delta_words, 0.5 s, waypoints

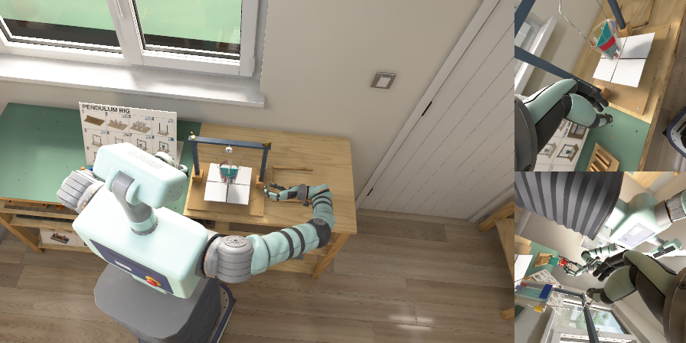R 135 1228 711, -75 25 61, -66 -33 -67, 22, tips 12 22 104, 20 56 105, 5 57 105. L -217 1293 755, -11 98 -18, -54 -21 -82, 14, tips 12 -26 105, 20 -52 106, 5 -53 106. Base. Camera 1486, 6 84 54, 100 -7 0

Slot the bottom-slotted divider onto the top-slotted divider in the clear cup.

R left 1t500500500m500500500 L left 189 up 44 away 33 tipaway 1 cw 18 tipright 19 close 1t500500500 B500500500
